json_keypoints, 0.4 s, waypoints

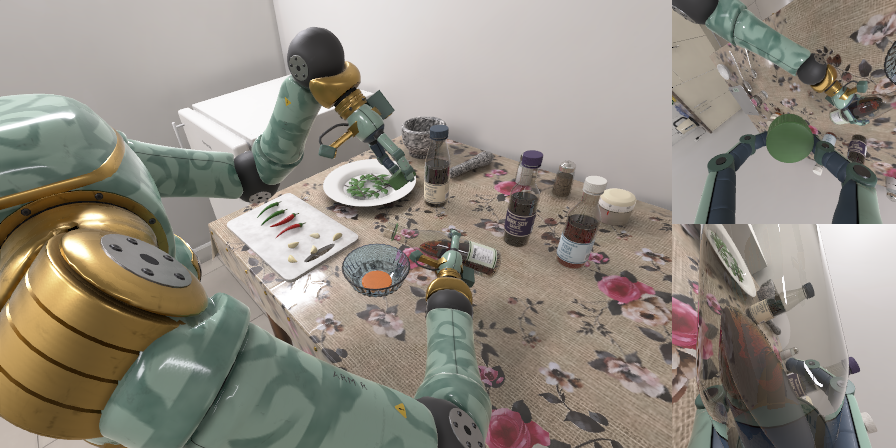R 527 -50 100, 77 63 0, 22 -27 94, 10, tips 0 -15 93, 0 6 93. L 376 -91 307, 21 -61 -76, 39 77 -50, 25, tips 0 22 95, 0 -14 96. Camera 80 -385 542, 44 68 -58, 79 -60 -11
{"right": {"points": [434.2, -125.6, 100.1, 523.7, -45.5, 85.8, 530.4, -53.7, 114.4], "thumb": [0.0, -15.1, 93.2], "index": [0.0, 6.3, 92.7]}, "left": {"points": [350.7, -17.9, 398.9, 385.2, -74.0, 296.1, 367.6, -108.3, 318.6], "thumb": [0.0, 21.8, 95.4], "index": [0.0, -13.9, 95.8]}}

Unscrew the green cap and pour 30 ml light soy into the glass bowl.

{"right": {"points": [435.0, -125.6, 93.8, 526.2, -47.6, 83.4, 529.4, -51.3, 102.8], "thumb": [0.0, 9.2, 78.6], "index": [0.0, -15.9, 81.8]}, "left": {"points": [350.7, -17.9, 399.0, 382.3, -79.5, 299.8, 370.4, -102.8, 315.1], "thumb": [0.0, -5.2, 83.4], "index": [0.0, 23.0, 66.8]}}
